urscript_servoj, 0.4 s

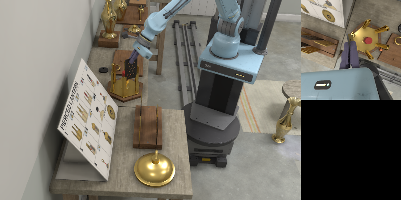R joints 9 36 -28 101 -124 -17 -35, 601 -314 213, 48 -34 -81, -57 -82 0, 2. Torso joints 495. Base. Camera 1686 245 986, -71 -30 -63, -43 90 6
servoj([0.1649, 0.6242, -0.4909, 1.7668, -2.1685, -0.2973, -0.6126])
rq_move(248)
set_torso([0.495])
set_base([0.000, 0.000, 0.0000])

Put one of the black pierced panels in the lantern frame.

servoj([0.3880, 0.6914, -0.1674, 1.8111, -2.1017, -0.0396, -0.8832])
rq_move(254)
set_base([0.000, 0.000, -0.0003])
